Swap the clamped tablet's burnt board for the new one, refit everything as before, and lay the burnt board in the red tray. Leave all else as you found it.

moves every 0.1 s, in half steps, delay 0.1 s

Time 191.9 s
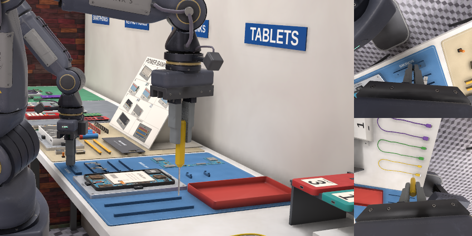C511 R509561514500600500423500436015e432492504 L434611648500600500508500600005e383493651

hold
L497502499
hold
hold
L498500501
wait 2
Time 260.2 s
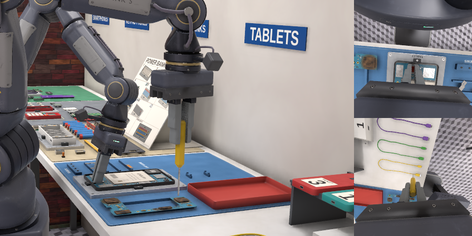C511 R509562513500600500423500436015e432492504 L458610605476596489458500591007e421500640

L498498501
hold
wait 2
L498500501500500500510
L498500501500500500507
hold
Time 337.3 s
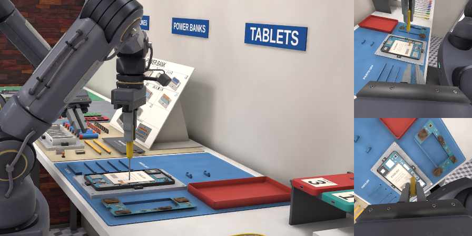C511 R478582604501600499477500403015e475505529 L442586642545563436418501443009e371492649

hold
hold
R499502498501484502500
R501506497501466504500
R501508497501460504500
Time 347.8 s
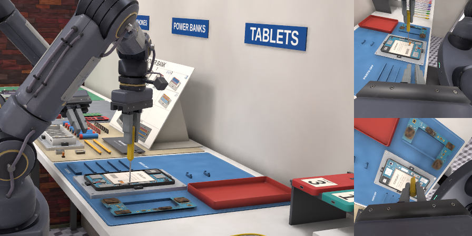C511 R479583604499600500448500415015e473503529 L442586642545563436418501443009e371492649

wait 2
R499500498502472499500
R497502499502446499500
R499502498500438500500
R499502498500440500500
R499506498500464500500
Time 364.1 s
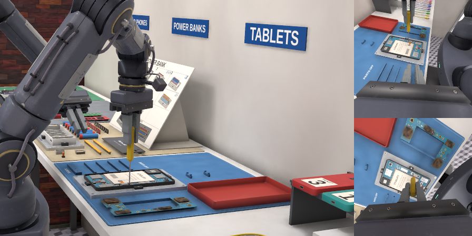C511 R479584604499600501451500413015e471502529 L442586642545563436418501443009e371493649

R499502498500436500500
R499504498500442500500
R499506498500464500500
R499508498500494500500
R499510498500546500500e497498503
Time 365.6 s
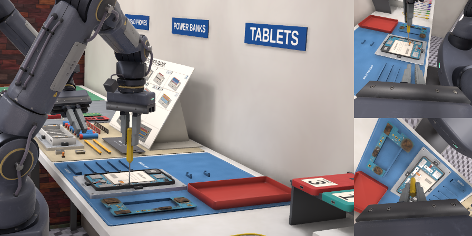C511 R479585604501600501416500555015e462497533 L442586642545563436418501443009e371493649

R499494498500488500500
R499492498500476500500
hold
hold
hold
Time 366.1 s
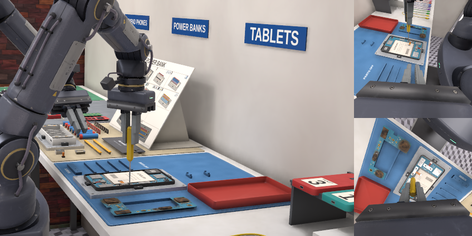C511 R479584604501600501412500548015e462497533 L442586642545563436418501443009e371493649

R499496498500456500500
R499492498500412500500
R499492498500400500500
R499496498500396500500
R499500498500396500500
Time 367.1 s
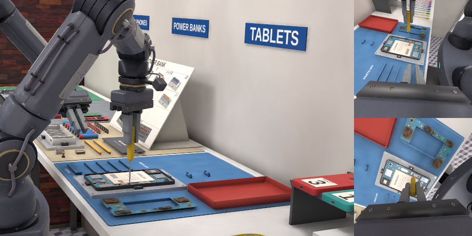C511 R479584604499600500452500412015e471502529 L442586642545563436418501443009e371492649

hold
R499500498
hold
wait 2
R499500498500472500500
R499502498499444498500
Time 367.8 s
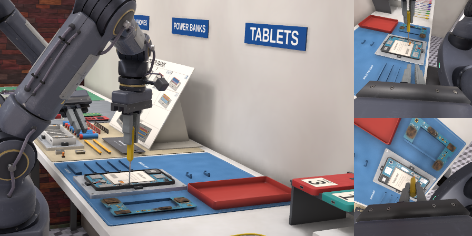C511 R479584604499600500459500409015e472503530 L442586642545563436418501443009e371492649

R499502498501434497500
R497502499502440499500
R497506499500464500500
R497510499500494500500
R497510497500542500500
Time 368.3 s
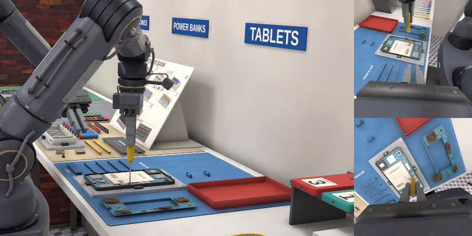C511 R479585604500600500494500400015e475505529 L442586642545563436418501443009e371492649

R499510496501584502500
R499510496501602502500
R499508496500596500500
R499500496498542501500
R499494496498484501500
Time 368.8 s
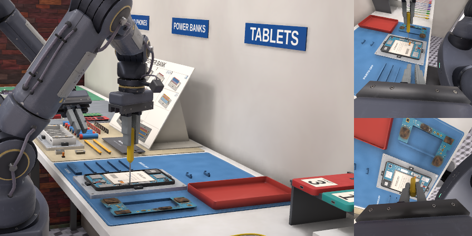C511 R479585604500600500438500421015e470501530 L442586642545563436418501443009e372492649

R499492498500476500500
hold
hold
hold
R494494496500494500500
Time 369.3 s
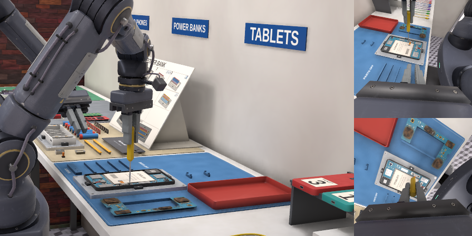C511 R479584604500600501446500416015e470502530 L442586642545563436418501443009e371492649

R490492495500486500500
R486492492500484500500
R483494489500486500500
R481496490500486500500
R479500491500484500500
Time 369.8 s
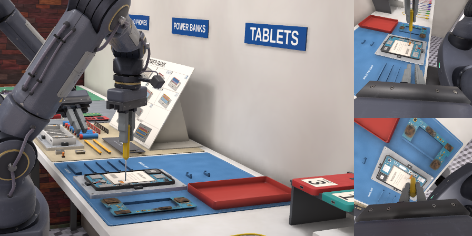C511 R475582603500600500457500410015e469501528 L442586642545563436418501443009e371492649

R484504491500484500500
R489504493500486500500
R495502498500492500500
hold
hold
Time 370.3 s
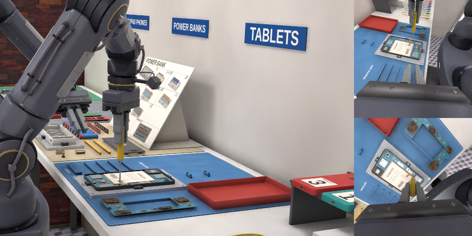C511 R473583602499600500466500406015e469501527 L442586642545563436418501443009e371492649

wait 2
R497502497500466500500e516512496
R497506497500436500500
R499508498500454500500
R499506498500494500500
R499506498500548500500
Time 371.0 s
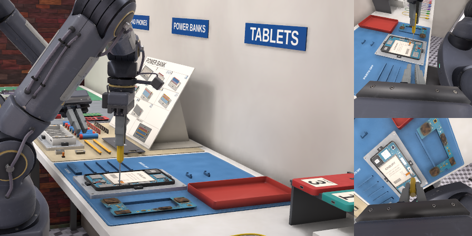C511 R473584601499600500494500400015e472503527 L442586642545563436418501443009e371493649

R499506498500596500500
R497506499500618500500
R497506499500620500500
R497506499502618499500
R499506496502618499500
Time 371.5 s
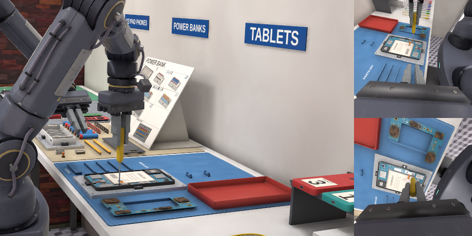C511 R473584602500600500419500442015e465498528 L442586642545563436418501443009e371493649

R499506496500624500500
R499506498500622500500
R499506498500622500500
R501506497500622500500
R499506498500620500500
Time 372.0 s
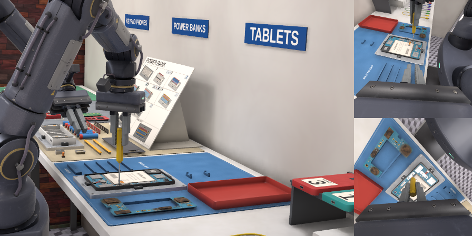C511 R473584602501600501412500548015e458495530 L442586642545563436418501443009e371493649

R499506498500622500500
R499506496500620500500
R499506496500620500500
R499506496500620500500
R499506496500622500500
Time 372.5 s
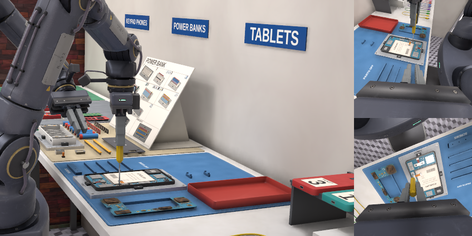C511 R473584602501600500516500599015e453493533 L442586642545563436418501443009e371493649

R499506496500622500500e492496512
R499506498500620500500
R499506498501622502500
R499506496500622500500
R497506497500622500500
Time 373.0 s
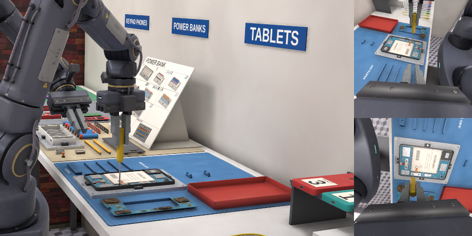C511 R473584602501600499592500539015e449491536 L442586642545563436418501443009e372492649

R497506499500606500500
R497500499500528500500
R499494498501444502500
R499492496501402502500
R499494496500386500500
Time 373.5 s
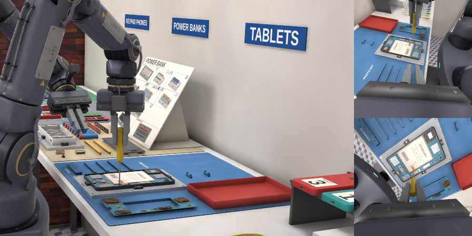C511 R473584602500600499599500517015e449491535 L442586642545563436418501443009e371492649

R497498499500384500500
R499500498500382500500
R499500498500382500500
R499498498500384500500
R497498499500384500500
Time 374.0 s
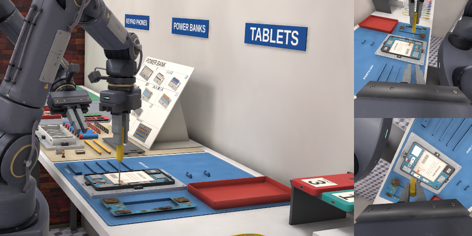C511 R473584602501600500530500596015e453493533 L442586642545563436418501443009e372492649

R499498498500382500500
R499498496500384500500
R499498498500382500500
R497500499500380500500
R497500499500382500500
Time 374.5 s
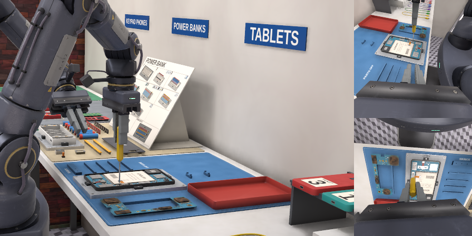C511 R473583602501600501427500568015e458494530 L442586642545563436418501443009e372492649

R499500498500382500500
R499498498500382500500e526514488
R499498498500382500500
R499498498500384500500
R497500499500380500500
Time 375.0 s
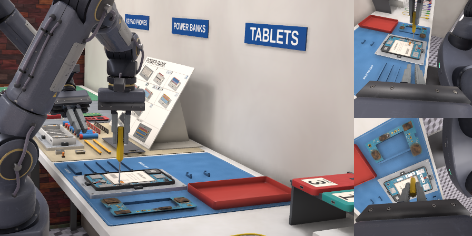C511 R473583602500600501406500466015e464498528 L442586642545563436418501443009e371493649

R499500498500388500500
R499498498500432500500
R499498498502478499500
hold
R497500497500500500500
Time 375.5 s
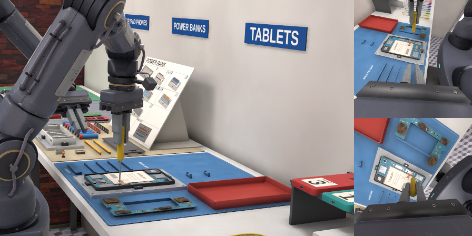C511 R473583602499600501446500416015e467500527 L442586642545563436418501443009e371493649

hold
hold
R500500500500472500500
R500502500500446500500
R499502498500438500500
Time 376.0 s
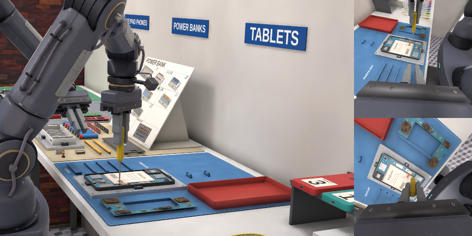C511 R473584602499600500464500407015e468501527 L442586642545563436418501443009e371493649

R499502496500442500500
R497504499500464500500
R497506499500496500500
R497506499500548500500
R499506498502594499500
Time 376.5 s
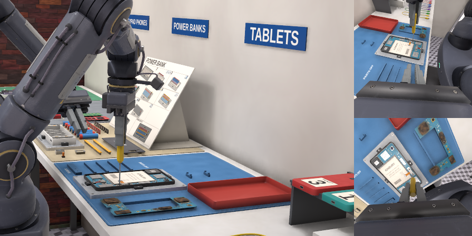C511 R473584602499600500476500403015e469501527 L442586642545563436418501443009e371492649

R499506498502614499500
R498506501500620500500
R498506501500620500500
R499506498500620500500
R499506496502620499500
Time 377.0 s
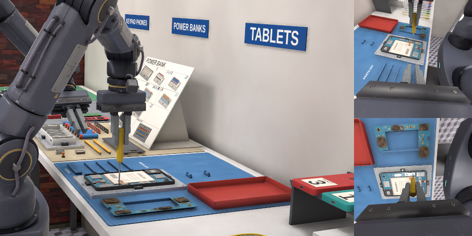C511 R473584602500600500403500475015e462497529 L442586642545563436418501443009e371493649

R499506496502622499500e485492506
R501506497500618500500
R502506499500622500500
R499506498500622500500
R499506498500620500500
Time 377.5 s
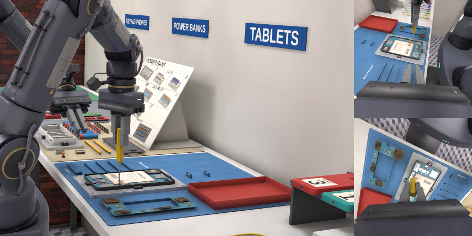C511 R473584602501600500435500576015e457494531 L442586642545563436418501443009e372492649

R499506496500620500500
R499506496500620500500
R499506496500620500500
R499506498500620500500
R499506498500622500500
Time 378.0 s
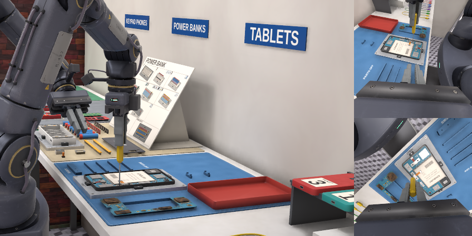C511 R473584602501600500539500592015e452492534 L442586642545563436418501443009e372492649

R499506496500620500500
R497506497500620500500
R497506499500620500500
R497506499500620500500
R499506498501604502500
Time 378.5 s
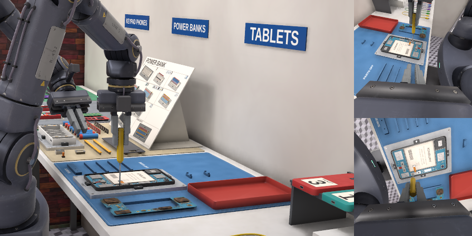C511 R473584602501600499600499507015e447491537 L442586642545563436418501443009e372492649

R499500496501530502500
R497494499500444500500
R497492499500400500500
R499494498500388500500
R499498498500382500500
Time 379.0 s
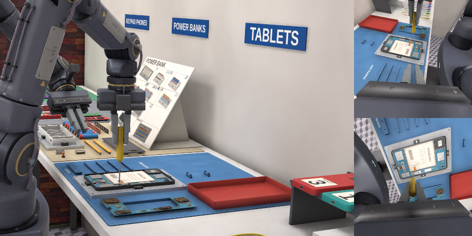C511 R473583602501600499582500557015e448491536 L442586642545563436418501443009e371492649

R499500496501384502500
R499498496501382502500
R499498498500384500500
R499498498502384499500e523508487
R497500499500382500500
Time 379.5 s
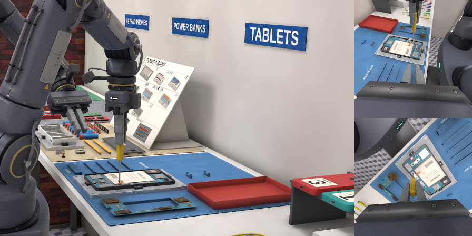C511 R473583602501600500497500600015e454493532 L442586642545563436418501443009e371492649

R499500498500380500500
R497498499500382500500
R497498499500384500500
R499500498500384500500
R499500498500384500500
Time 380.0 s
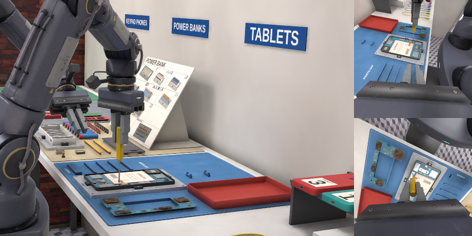C511 R473584602500600501408500540015e459495530 L442586642545563436418501443009e371492649

R499498498500384500500
R499498498500380500500
R499498498500384500500
R499500498500382500500
R497500497500390500500
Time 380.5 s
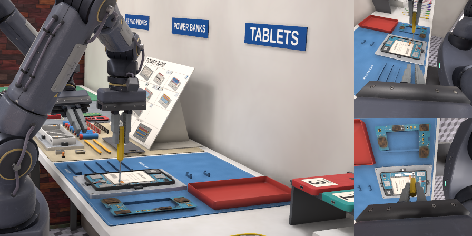C511 R473583602499600500424500435015e465498528 L442586642545563436418501443009e371492649

R497498497502434499500
R497498499502476499500
R499500498500496500500
hold
hold
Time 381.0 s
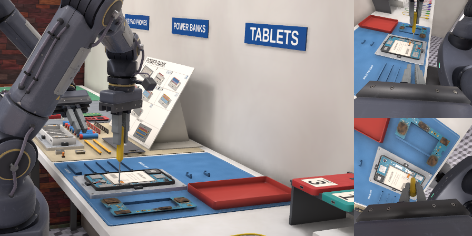C511 R473584602499600500447500415015e466499528 L442586642545563436418501443009e371492649

R499500498500476500500
R500500500500452500500
R500502500500442500500e520514497
R497502499500446500500
R499504496500466500500
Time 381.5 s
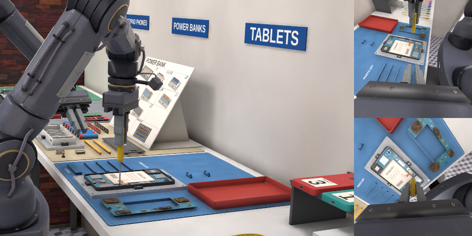C511 R473584602499600500483500401015e469501527 L442586642545563436418501443009e371493649

R497508497500496500500
R497506499500548500500
R497506499500594500500
R499506498500614500500
R497506499502620499500
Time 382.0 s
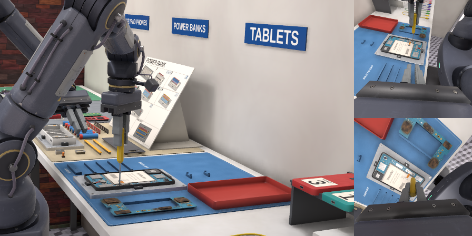C511 R473584602499600500437500423015e466499528 L442586642545563436418501443009e371493649

R497506499502620499500
R499506498500620500500
R499506498501622502500
R499506498500620500500
R499506498500618500500
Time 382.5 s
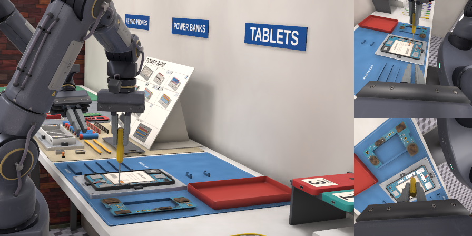C511 R473584602500600500402500522015e460496530 L442586642545563436418501443009e371493649

R499506498500620500500
R499506498500620500500
R499506498499620498500
R499506498499620498500
R499506498502620499500
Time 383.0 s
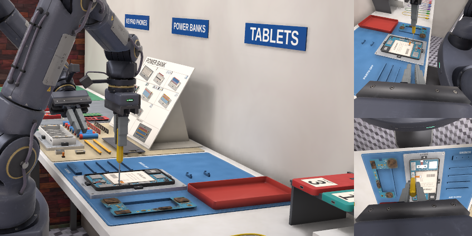C511 R473584602501600500476501597015e454493533 L442586642545563436418501443009e371493649

R499506496502620499500
R499506498500622500500
R499506498500622500500e490496512
R499506498500620500500
R499506496500618500500
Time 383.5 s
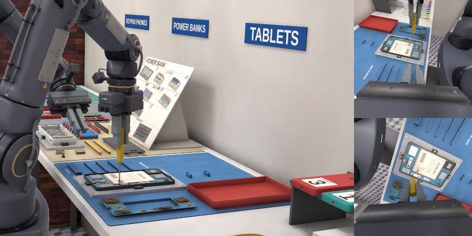C511 R473584602500600499576500565015e450492535 L442586642545563436418501443009e372492649

R499506496500620500500
R497506499500620500500
R497506499500606500500
R497500499500528500500
R499494498500444500500
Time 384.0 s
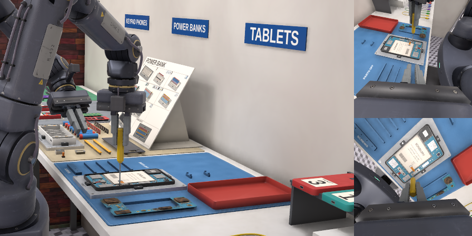C511 R473584602500600499599500489015e446491538 L442586642545563436418501443009e372492649

R499492496500400500500
R499494496500388500500
R497498499500384500500
R499498498500384500500
R499498498500382500500
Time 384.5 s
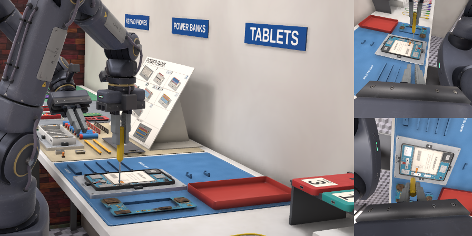C511 R473584602501600499560500580015e450492534 L442586642545563436418501443009e371492649

R499500498501384502500
R497500499500384500500
R497498499500384500500
R499498498500384500500
R499498498500384500500
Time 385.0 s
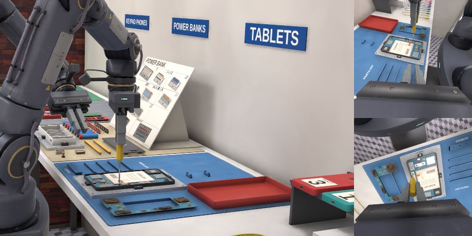C511 R473583602501600500456500590015e455493532 L442586642545563436418501443009e371492649

R497500499500382500500
R499500498500382500500
R499498498500384500500e526512488
R499498498500380500500
R497500499500380500500
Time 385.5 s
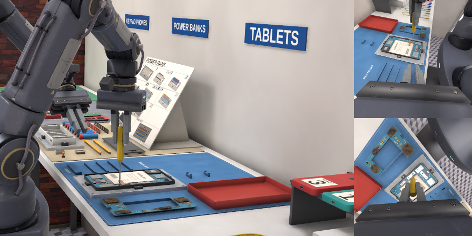C511 R473584602500600501400500500015e461496530 L442586642545563436418501443009e371492649

R497500497500382500500
R499498496500382500500
R499498498500388500500
R499500498500432500500
R497500499
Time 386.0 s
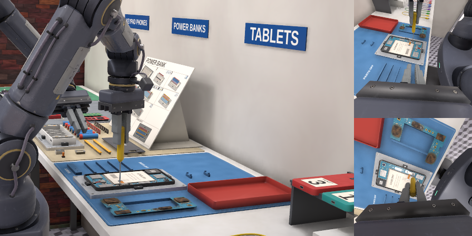C511 R473584602499600500444500417015e466499528 L442586642545563436418501443009e371492649

hold
hold
R499500498502474499500
R497500499502448499500
R499502498500440500500
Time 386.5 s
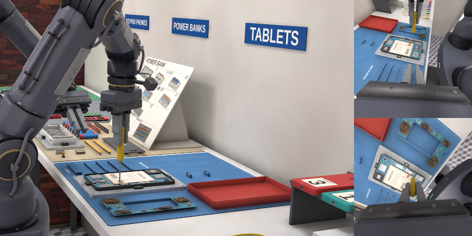C511 R473584602499600500467500406015e467499528 L442586642545563436418501443009e371492649

R499504498500446500500
R499504498500468500500
R499506498500496500500
R497506499500548500500
R497506499500594500500
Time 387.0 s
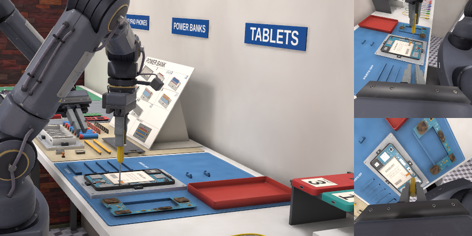C511 R473584602499600500471500404015e468500528 L442586642545563436418501443009e371492649

R497506499500612500500
R497506499500618500500
R497506499501620502500
R499506498503618501500
R499506496503620501500
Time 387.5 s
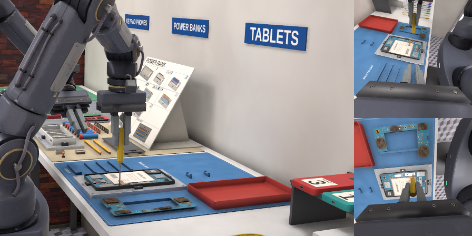C511 R473584602500600501401500490015e461496530 L442586642545563436418501443009e372492649

R499506498500618500500
R499506498500620500500
R499506498500618500500
R499506498500618500500
R499506498500618500500
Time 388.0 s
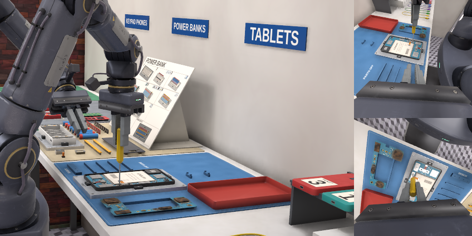C511 R473584602501600500438500578015e456494532 L442586642545563436418501443009e371492649

R499506498502618499500
R499506498502618499500e489496506
R499506498502620499500
R499506498500618500500
R499506498500620500500
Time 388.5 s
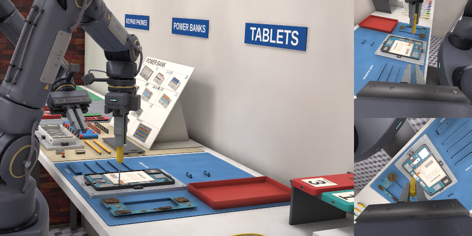C511 R473585602501600499541500591015e452492534 L442586642545563436418501443009e371492649

R499506498502620499500
R499506498502618499500
R499506498500618500500
R497506499500618500500
R497504499500604500500
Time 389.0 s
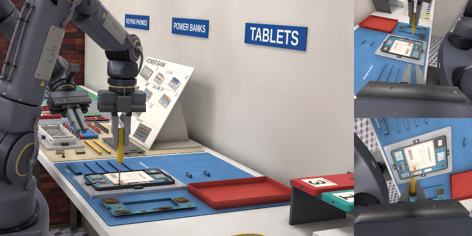C511 R473585602500600499600500504015e446491537 L442586642545563436418501443009e371492649

R497498499502526499500
R499492498502444499500
R499492498500402500500
R499496498500388500500
R499498498500384500500
